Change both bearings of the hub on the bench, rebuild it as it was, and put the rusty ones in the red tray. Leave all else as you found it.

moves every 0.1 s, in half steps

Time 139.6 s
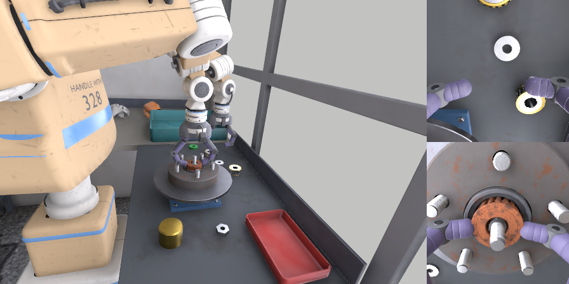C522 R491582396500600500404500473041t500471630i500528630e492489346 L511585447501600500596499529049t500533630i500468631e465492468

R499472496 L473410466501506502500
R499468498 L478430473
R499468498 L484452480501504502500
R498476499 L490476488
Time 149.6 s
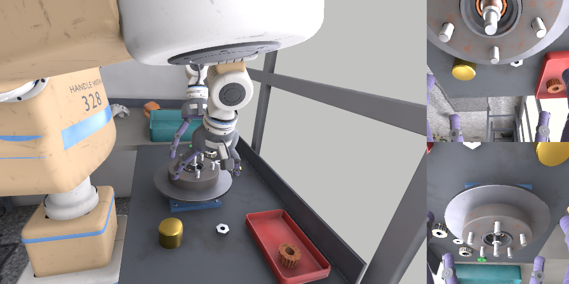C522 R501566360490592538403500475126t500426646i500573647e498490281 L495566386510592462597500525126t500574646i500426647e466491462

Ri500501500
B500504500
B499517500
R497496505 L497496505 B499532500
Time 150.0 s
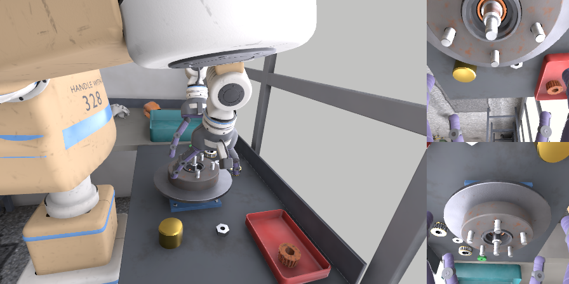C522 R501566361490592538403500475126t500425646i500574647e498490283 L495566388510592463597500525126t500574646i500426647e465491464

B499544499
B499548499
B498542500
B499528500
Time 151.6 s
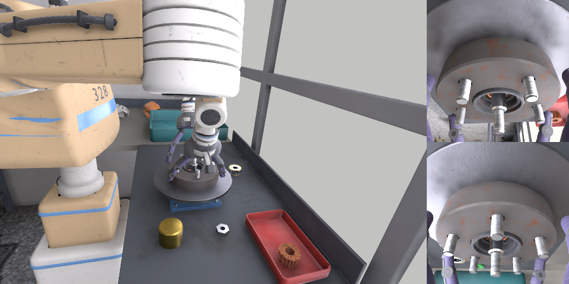C522 R495583382490592538403500475126t500425646i500574647e494500305 L488583408510592462597500525126t500574646i500426647e462501483

R492522521 L501522483
R491508526 L504510478
R491502526 L503502476i500501500
R492498517 L501498483
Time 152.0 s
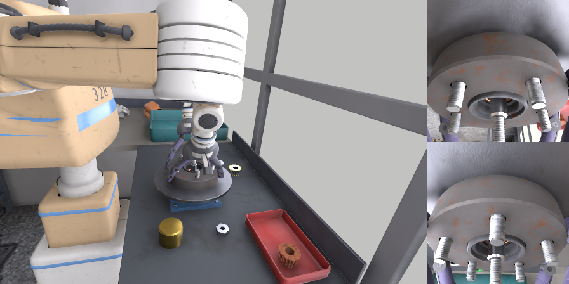C522 R494585387490592537403500475126t500422645i500577645e496502309 L490585404510592463597500525126t500577645i500421644e463504479

Rt500503501i500497501 Li500506502
Ri500495502 Lt500496501
R495496506t500505502 Lt500495502i500509504
Rt500511504i500485505 Lt500489504i500517506
R495494506t500527507i500461508 Lt500474507i500541509
Rt500543507i500437504 L499494496t500457507i500565505
R496494507t500549506i500429500 L498494494t500452506i500573501
Ri500429500 Lt500452506
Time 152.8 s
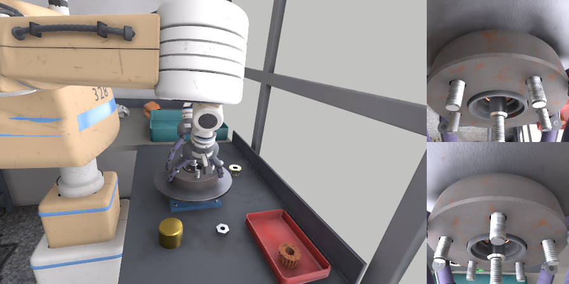C522 R494585387491592537403500475126t500425646i500575646e496502310 L490585404510592463597500525126t500575646i500423645e463504478

hold
hold
L498494492
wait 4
R492494515 L497494490
R489492520 L499492490
R490484522 L499484490
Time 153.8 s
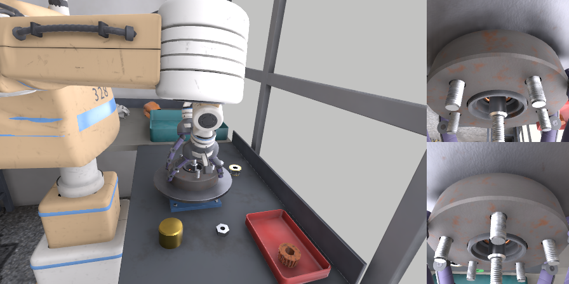C522 R494585387491593537403500476126t500425646i500575646e496502310 L490585404510592463597499525126t500574646i500423645e463504478

R491476519 L499476490
R491466519 L499466488
R491460519 L498460486
R491464519 L498464486
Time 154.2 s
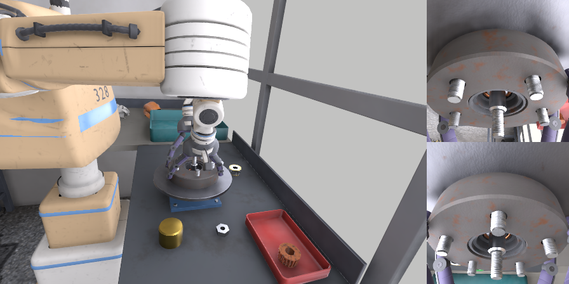C522 R494583387490593536403500476126t500425646i500575646e496501311 L490583404509593464597500525126t500574646i500423645e463502478

hold
R492480517
Re500486508
hold
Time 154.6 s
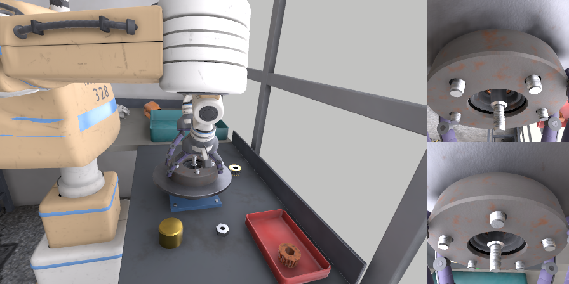C522 R493582387490593536403499476126t500425646i500575646e496499310 L489582404509593464597500525126t500574646i500423645e463502478

hold
R495472518 L502470487
R495460518 L502458487
R494444516 L500442485
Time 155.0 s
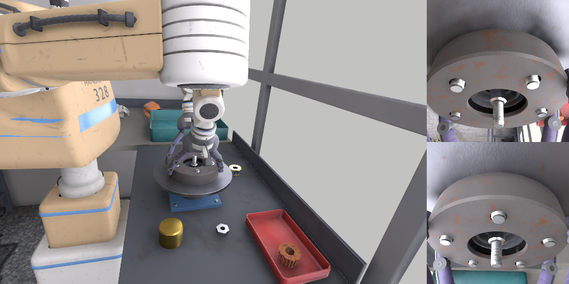C522 R493580387490593536403499476126t500425646i500575646e496498311 L489580404509593464597500525126t500574646i500423645e463500479

R492434517 L500432485
R492422517 L500420485
R492414521 L499412490e491448496
R483418536504500499500 L491418505e486448510
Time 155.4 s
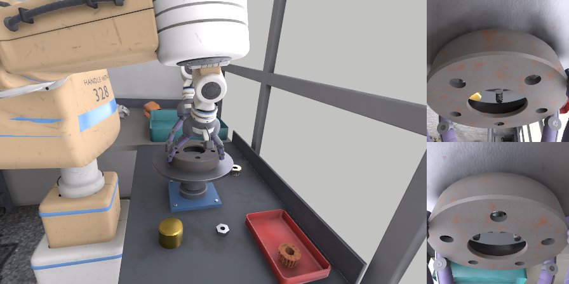C522 R493568388490593536403499476126t500426646i500575646e494491309 L489568405509593464597500525126t500574646i500423645e461493479

R472432554504502499500 L482430524496504499500
R460454576502506499500 L470452546496508499500
R452470591502508499500 L464470561496508499500
R448480599504508499500 L459480568498508499500
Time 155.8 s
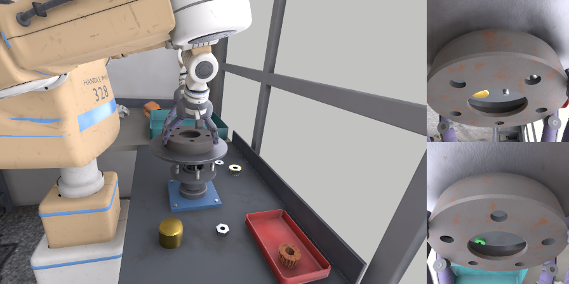C522 R487561398492593536402500480126t500426646i500575646e495486320 L484561416508592463598500521126t500574646i500423645e457488491

R447482597504508501500 L459482566498510499500
R450484592506508500500 L462484561498510499500
R449486590506510500500e489488591 L461486559498510499500
R455488582504508501500 L467488551498508499500
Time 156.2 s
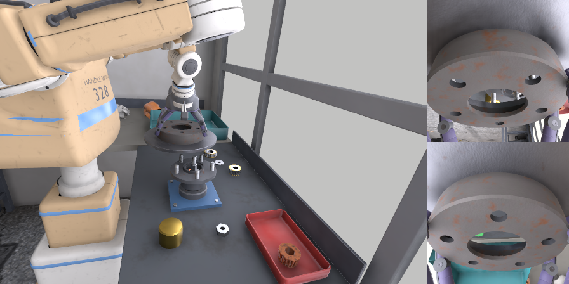C522 R478562414494593537401500486126t500426646i500575646e495485338 L476562432506593462599500515126t500574646i500423645e449489507

R463490571504506499500 L472492539498506499500
R471494556 L478496525498506499500
R475498549506504500500 L482498518
R476506547504504501500 L484506515498504499500
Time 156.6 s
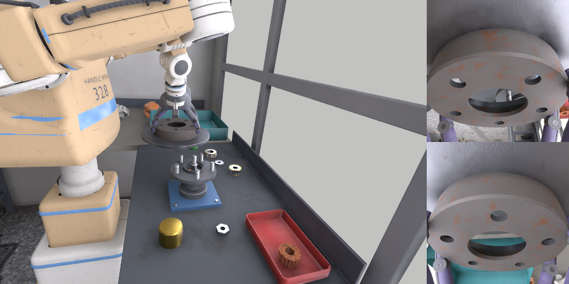C522 R473564423496593536401500489126t500426646i500575646e493485349 L471564441505592462599500512126t500574646i500423645e442492515

R475518549504504501500 L483520520498506499500
R473536552504504501500 L481536522498506499500e481526522
R473550552504504501500 L481552522e483528520
R475560551504504499500 L483562520498506499500e485538519
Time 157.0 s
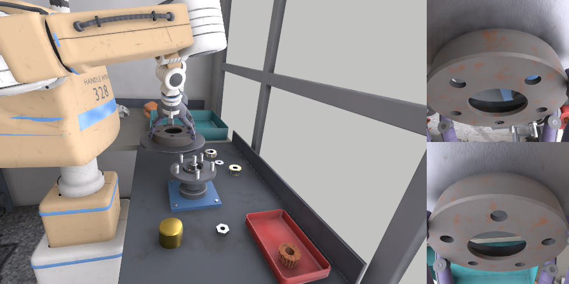C522 R468574432496593536400499492126t500426646i500575646e491492359 L467574449503592462600500509126t500574646i500423645e437498521

R478562546506504498500 L484564515
R481560541506504500500 L486562510499504498500
R485552534 L490554503499504498500
R489542526504502499500 L494544495
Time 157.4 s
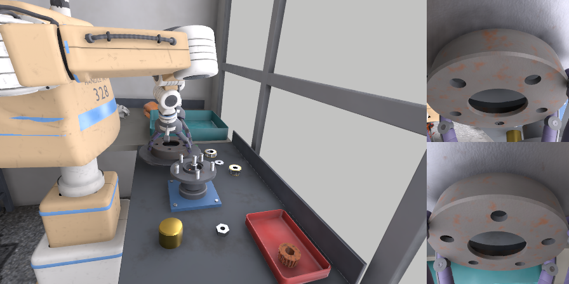C522 R465588437497593537400499494126t500426646i500575646e489504367 L464588455502593462600500507126t500574646i500423645e435507524

R493534519 L499534488
R496520516 L499522484
R496510514 L501512481
R498504513 L501506483
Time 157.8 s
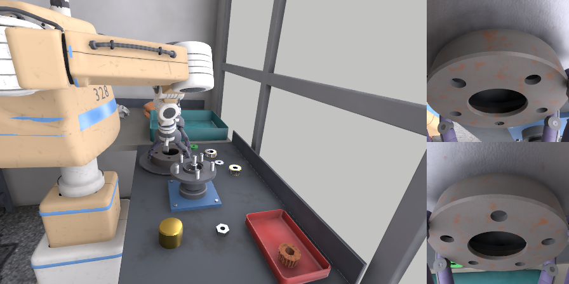C522 R464599438498593537400500494126t500426646i500575646e488510368 L464599456502593462600500506126t500574646i500423645e435513524

R496502514 L501502483
R496498514 L501498483
hold
hold
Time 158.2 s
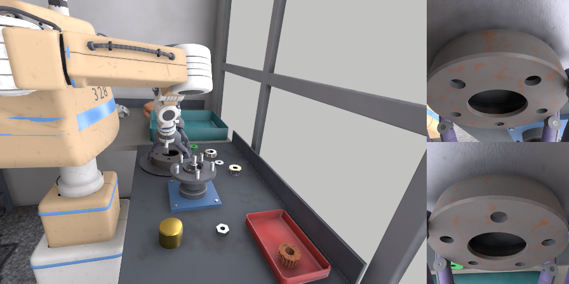C522 R464599438498593537400500494126t500426646i500575646e488511368 L464600456503592462600500506126t500574646i500423645e434514524

R498496513t500524506i500464507 Lt500476506i500537508
R497494511t500499500i500500501 L502496485t500501500i500500501
R498496499i500500501e500494500 L500496494
R497494484i500499501 L498496507i500501501
R500486471 L498492521
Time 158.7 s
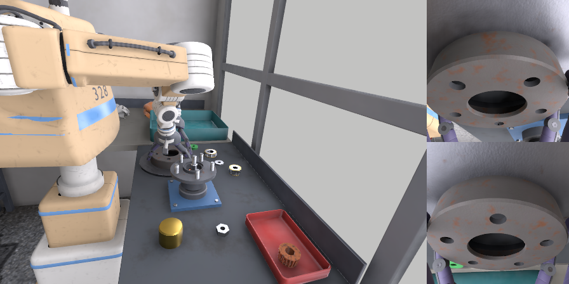C522 R464599437498592538400500494126t500423645i500577646e488510367 L464600457503592461600500505126t500576646i500420644e434514525

R501474468 L497486526
R500460477i500499500 L497468520i500502501
R500450487i500498500 L498454509t500499500i500503501
R502448491 L501452498i500503501
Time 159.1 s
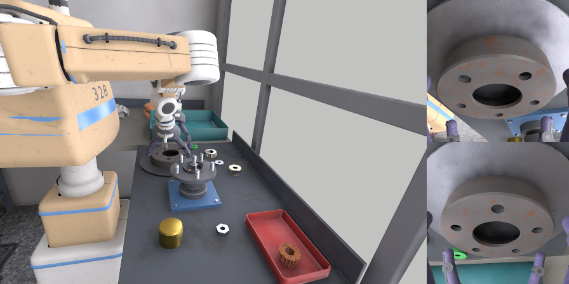C522 R465591433498592539400500494126t500425646i500575646e491505364 L464593461503592461600499506126t500575646i500423645e430510527

R505450488500498500500t500501500 L504460484i500503501
R506444486500494500500i500500501 L515460464500496500500i500502501
R508438483500494500500 L522456446500494500500
R509440481500496500500 L528450433500492500500e551468460
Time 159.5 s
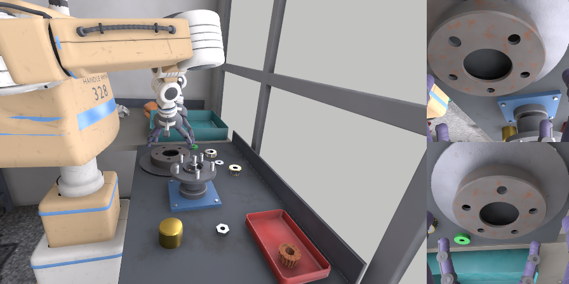C522 R466580431497592539400500491126t500426646i500575647e492497359 L467585453504592461600499508126t500574646i500425646e434506524

R510446476500496500500i500499500 L531446426500492500500
R517454466500494500500 L534444423500492500500
R527460450500494500500e514470440 L533446422498492501500
R541472427500494500500e519480415 L535452419498490501500
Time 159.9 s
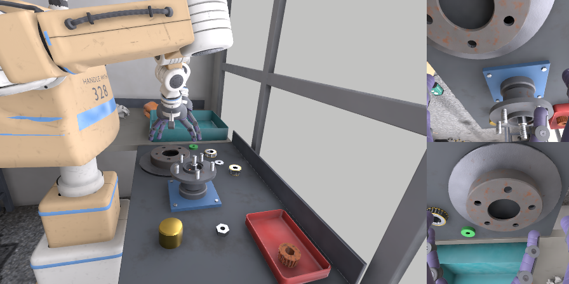C522 R471571423496592539401501488126t500426646i500574647e494490350 L474575438506592461599500515126t500574646i500426646e446499513

R551480412500492500500e520492396 L534458417500490500500
R557486402500490500500e514498385 L537466412500492500500
R556488400498490501500e505498388 L537476412500492500500
R556488400498490501500e496500387 L539480412499492498500
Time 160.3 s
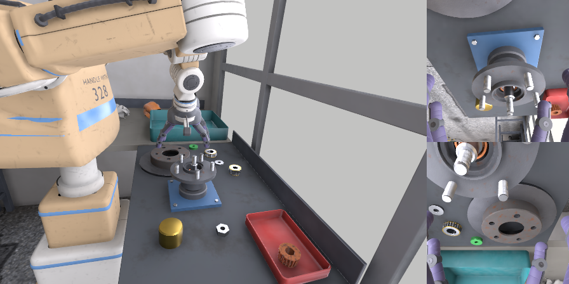C522 R483568403493592538402500481126t500426646i500574646e496489328 L483569420508592462598501521126t500574646i500426646e456495498

R555490403498490501500e488500395 L536486417499492498500
R553494410500490500500 L528504433499494498500
R546504422500492500500 L518526455499494498500
R531530449 L508546479
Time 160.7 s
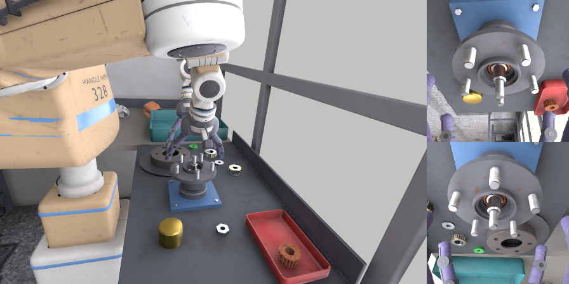C522 R492568386490592538403500475126t500426646i500574646e493490307 L488570408509592463597500525126t500574646i500426646e461495483

R514554477 L501556496
R501564496 L499556502
R497562503 L498548501
R493542512 L500530492
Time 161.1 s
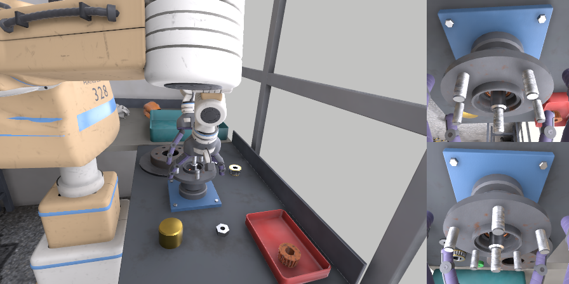C522 R494582384490592538403500475126t500426646i500574646e494498306 L489583407510592462597500525126t500574646i500426646e462503482

R492522517 L501516483
R494508514 L500504487
hold
hold
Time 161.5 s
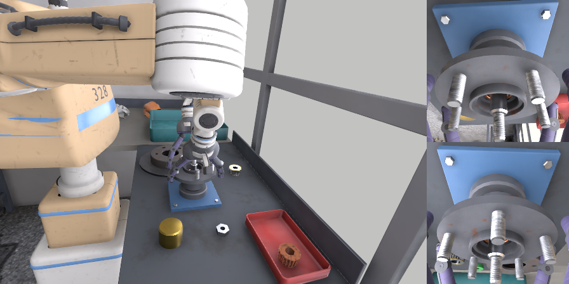C522 R494584386490592538403500475126t500426646i500574646e496500309 L489584404510592462597500525126t500574646i500426646e463505479

hold
R498494501t500506500i500495500 L498496501t500495500i500505500
R498494499 L499496498
R498494499t500505500i500495500 Lt500495500i500505500
Rt500504500i500495500 L498496501t500496500i500499500
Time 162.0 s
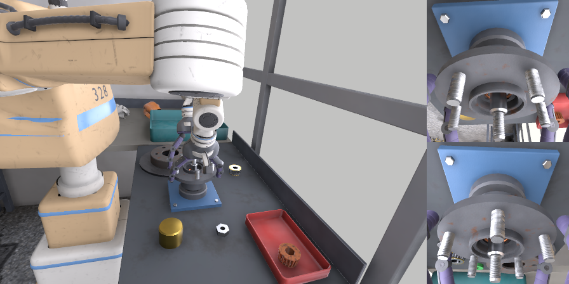C522 R494584385490592538403500475121t500431646i500569647e495500308 L489584404510592462597500525124t500569646i500429646e463505479

Ri500495500 Lt500496500
Rt500503500i500495500 Lt500496502i500510503
Rt500503500i500501500 Lt500482504i500533505
Rt500503500i500501500 Lt500468504i500553502
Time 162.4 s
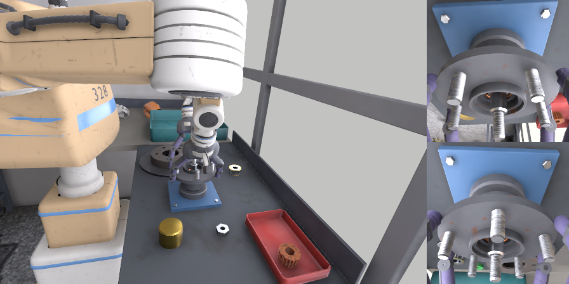C522 R494584385490592538403500475115t500435646i500566646e495500308 L489584404510592462597500525119t500567647i500431647e463505479

Rt500511503i500480503 Lt500462502i500559498
Rt500525503i500458501
Rt500537501i500442495
Rt500537500 Lt500463501
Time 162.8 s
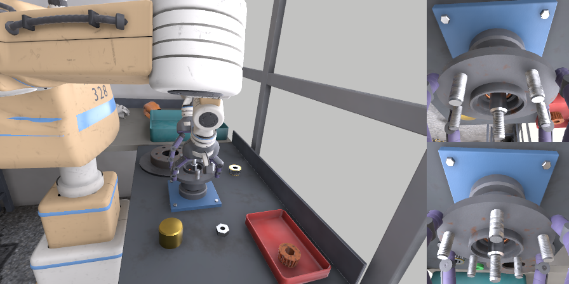C522 R494584385490592538403500475109t500437647i500562647e495500308 L489584404510592463597499525116t500566648i500433647e463504479

Rt500539499i500445493
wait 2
Ri500444493
R495498506
R493498512 L500498492
R493496519 L500496485
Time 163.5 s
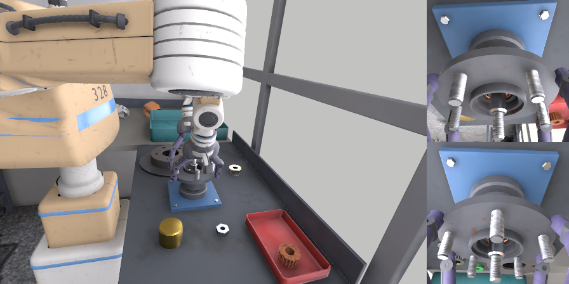C522 R494584385491592537403500475108t500437647i500562647e495500308 L489584404510592463597499525116t500565647i500433647e463504479

R493488519 L500488485
R493478519 L500478485
R493464519 L500464485i500558497
R492450517e497468503 L500446485
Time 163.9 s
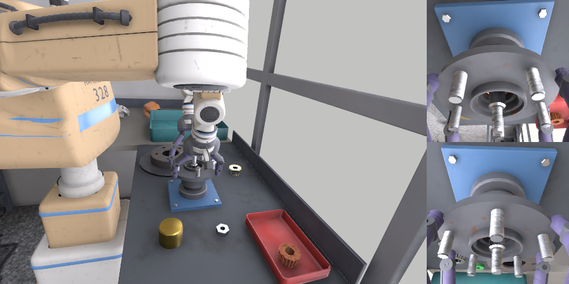C522 R494580385490593536403500475108t500437647i500562647e495498309 L490581405509593464597500525116t500566647i500433647e463503478

R490432517 L500430485
R492422517 L499418484
R492414517 L500412485
R495412518 L502408487
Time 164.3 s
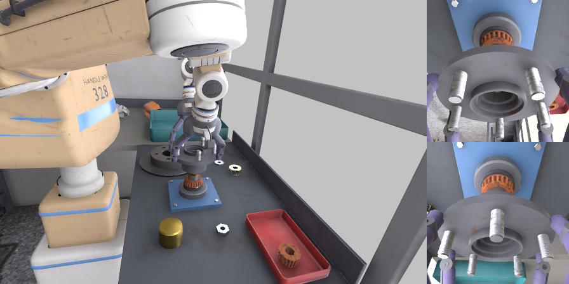C522 R494567385491593536403500475108t500437647i500562647e493490308 L489568405510593464597500525116t500566647i500433647e462495479

R498416530 L506412498e487448506
R505426546 L512422513
R517450572 L526446538
R529472592 L536470560
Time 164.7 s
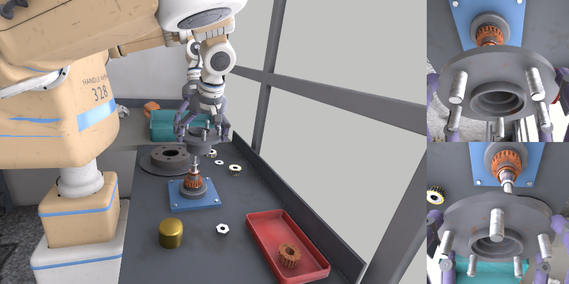C522 R497556393490593536403500475108t500437647i500562647e493483313 L493557412509593464597500525116t500566647i500433647e459487483

R532498601 L541496569
R531514597 L538512566
R525536586 L533532555
R520552575 L527550544
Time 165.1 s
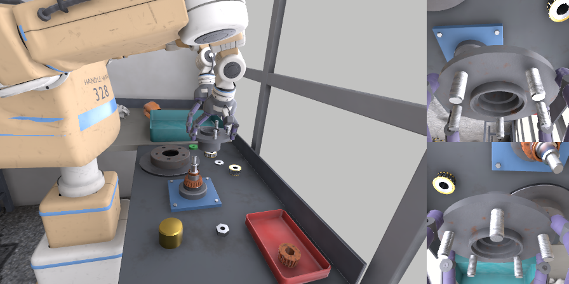C522 R505563409490593536403499475108t500437647i500562647e496485330 L500563428509593464597501525116t500566647i500433647e457490492

R515566566e506542571 L525564534
R514570563 L524568531
R512570557 L522568525
R509568552 L518566520
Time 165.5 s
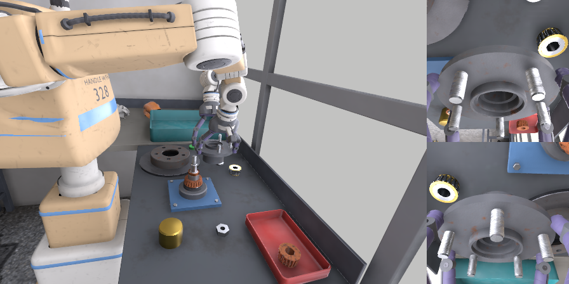C522 R509579418490593536403499475108t500437647i500562647e497494342 L505580437509593464597501525116t500566647i500433647e457499496

R504562541 L513558509
R498554530 L508550498
R495536520 L505536488
R492526517 L501526483
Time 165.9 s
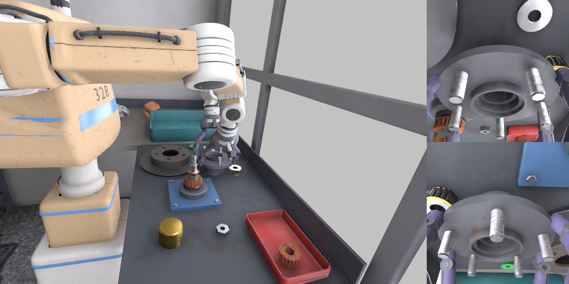C522 R511591421490593536403499475108t500437647i500562647e497503348 L506592440509593464597500525116t500566647i500433647e457507497

R494516514 L503512482
R492510515 L501506483
R492502515 L501500483
hold
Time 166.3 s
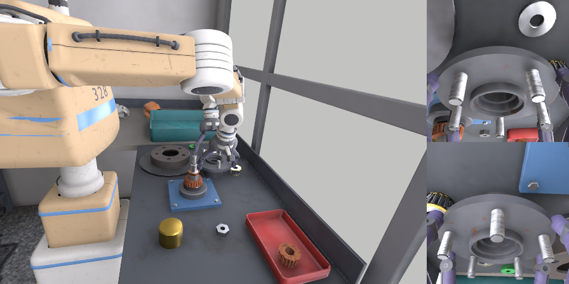C522 R510594421491593536403500475108t500437647i500562647e497506348 L506594440510593464597499525116t500566647i500433647e457509496

hold
Rt500528501i500456498 Lt500472502i500544501
R496496514t500509501i500485502 L504496484t500491502i500515503
R499496502t500498500i500500501 L499496498t500502500i500499500
R501494489t500496500i500502501 L496492509t500504500i500498501
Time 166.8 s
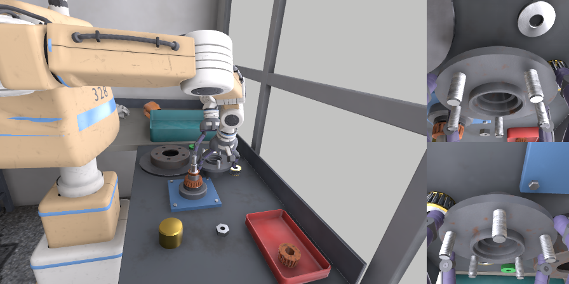C522 R511594421491592537403500475113t500436646i500565647e497506348 L506594440510592463597499525120t500567647i500430646e457510497

R501476483t500494500i500503501 L494472516t500506500i500498501e496480514
R501450481t500488499i500509500 L492450515t500508499i500498501e494466514
R499422488t500491499 L492442509t500505499i500498500e497464511
R498410492i500505499 L495448512500502500500
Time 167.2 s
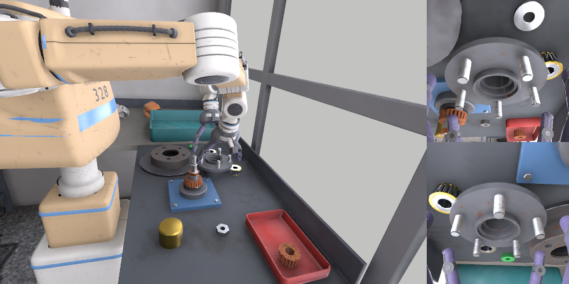C522 R511583418491592538403501475126t500425646i500574647e497501343 L505585443511592462597499525126t500574647i500427647e455504500

R494416495496500499500 L497460538501508502500
R491432492491500498500 L498472571502516501500
R481446485487498498500t500501501 L495486597504520501500
R471454471482498497500 L493496604506522500500
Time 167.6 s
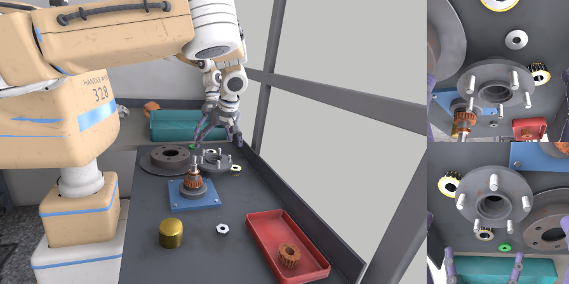C522 R509570416492595532403500475126t500425646i500574646e496490343 L505581459506593463599500514126t500574646i500427647e452499505

R452464451476500495500e483446507 L495508589506520500500
R439472433466500491500e480444510 L497522568504514501500
R434482425464500492500 L498540536504508501500
R435488427467500493500 L498554513
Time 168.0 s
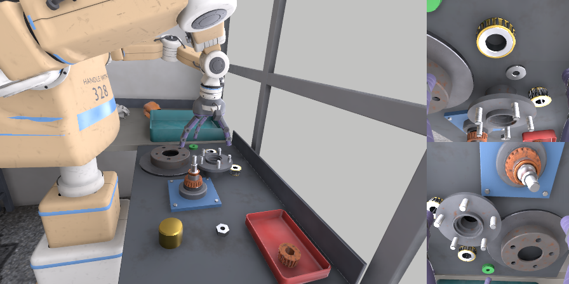C522 R498565402498599511403501475126t500426646i500574646e492480343 L504587471502594465600500505126t500574646i500427647e451500506

R448494442476500495500 L498552499
R462496457482500497500 L497544497
R481498476489500499500 L498524499
R491498492
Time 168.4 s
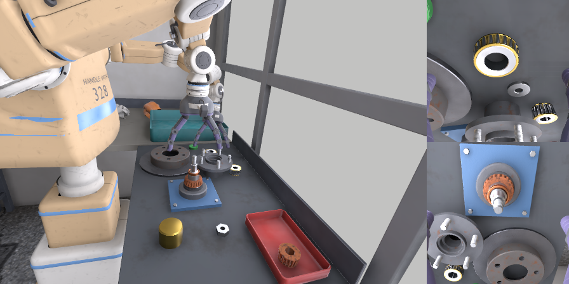C522 R492565395500600500403500475126t500426646i500574646e491477344 L505595471502594466600500505126t500574646i500427647e452505505

hold
hold
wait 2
R498498494 L498496494
hold
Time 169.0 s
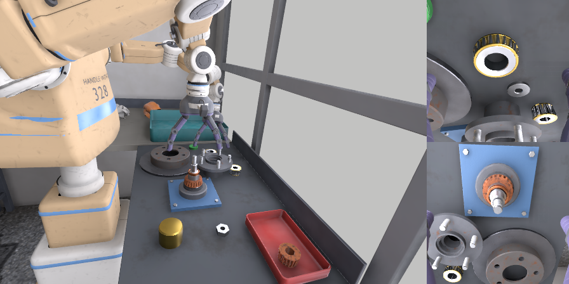C522 R491565395500600500403500475126t500426646i500574646e490477344 L505595471502594466600500505126t500574646i500427647e452505505

hold
hold
R497500497t500505499i500494500 L497498497t500495500i500505500
R497506497t500512499i500487500 L497500497t500488500i500511500
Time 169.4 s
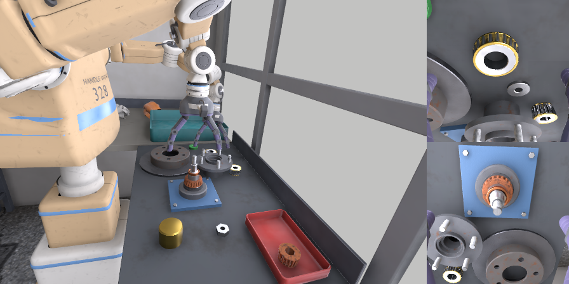C522 R491565395500600500403500475125t500429646i500570647e491477344 L505595471502594466600500505125t500571647i500430648e453505505

R498510499i500488500 L497502497i500510499
R498514499t500510500i500489500 L497502497t500490499i500509499
R498516499t500507500i500489500 L497502497t500493499i500510499
R497518497t500506500i500488500 L497504497t500494500i500511500
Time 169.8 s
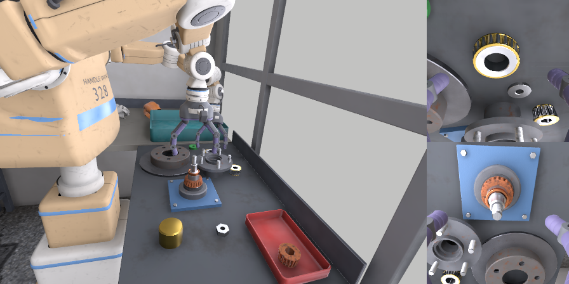C522 R491569395500600500403500475097t500442646i500555647e491479344 L505596470502594466600500505099t500558646i500443647e453506505

R499518496t500505500i500488500 L497506497t500495500i500512500
R499520496t500506500i500488500 L497506497t500494500i500511500
R498520499t500507500i500488500 L498506494t500493500i500505500
R498518499t500508500i500488500 L496508495t500492500i500504500
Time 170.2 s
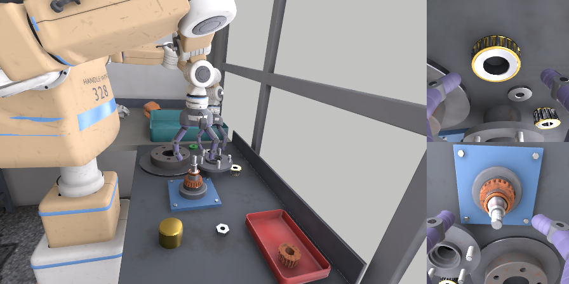C522 R491573395500600500403500475079t500448646i500543647e492482345 L505598470502594466600500505082t500552646i500454647e453507504

R498518499t500509500i500490500 L497508497t500495500i500501500
R499520498t500509500i500495500 L498508499t500496500i500514499
R499520496t500508500i500496500 L498508499t500499500i500502500
R497518497t500508500i500498500 L498508499t500498500
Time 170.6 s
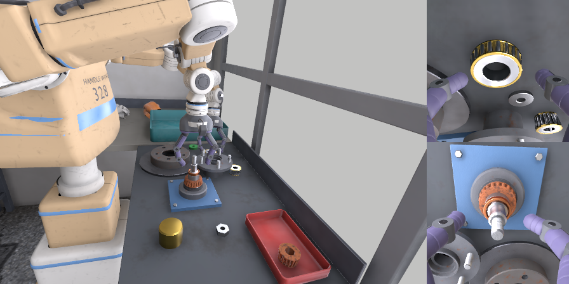C522 R492578394500600499403500475058t500459646i500534647e493485346 L505601470502594466600500505070t500547646i500460646e453509504

R498518499t500503500i500493499 L498506499t500498500
R498518499t500513498i500478495 L497506497i500497500
R498520499t500504500i500495499 L497506497
R497520497i500506501 L498504499
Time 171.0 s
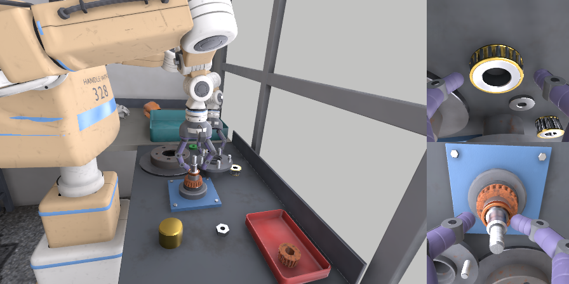C522 R491582395500600500403500475037t500468645i500522645e494488347 L505603470502594466600500505072t500545646i500457647e453510504

R499518496 L498502499
R499518498 L498502499
R498516499 L497502497
R498514499
